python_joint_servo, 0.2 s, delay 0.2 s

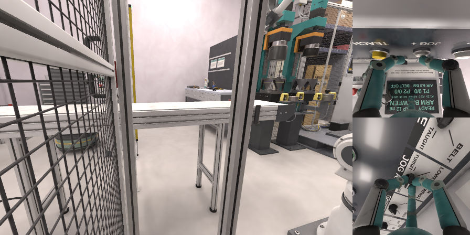R joints 72 -3 -74 43 99 -106 80, 611 5 942, 0 0 -100, 100 -5 0, 9, tips 0 -15 146, 7 6 143, -10 8 144. L joints 3 10 -23 132 21 -104 -3, 474 160 956, 76 3 -64, -35 86 -38, 93, tips 0 27 144, 21 -12 147, -96 -55 128. Torso joints 485. Base. Camera 903 -2443 1014, 25 94 -24, 97 -26 1
right.servo_j([1.255, -0.055, -1.296, 0.744, 1.731, -1.849, 1.400])
right.gripper.move(0.009)
right.move_thumb(0.000, -0.015, 0.146)
right.move_index(0.007, 0.006, 0.143)
right.move_middle(-0.010, 0.008, 0.144)
left.servo_j([0.058, 0.168, -0.394, 2.306, 0.369, -1.817, -0.053])
left.gripper.move(0.093)
left.move_thumb(0.000, 0.027, 0.144)
left.move_index(0.021, -0.012, 0.147)
left.move_middle(-0.096, -0.055, 0.128)
torso.move(0.485)
base.move(0.000, 0.000, 0.000)

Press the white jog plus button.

right.servo_j([1.255, -0.054, -1.297, 0.747, 1.733, -1.851, 1.403])
right.gripper.move(0.000)
right.move_thumb(0.000, -0.004, 0.141)
right.move_index(0.008, -0.003, 0.141)
right.move_middle(-0.011, 0.004, 0.143)
left.servo_j([0.076, 0.144, -0.370, 2.337, 0.412, -1.888, -0.057])
left.gripper.move(0.094)
left.move_thumb(0.000, 0.030, 0.148)
left.move_middle(-0.097, -0.056, 0.127)
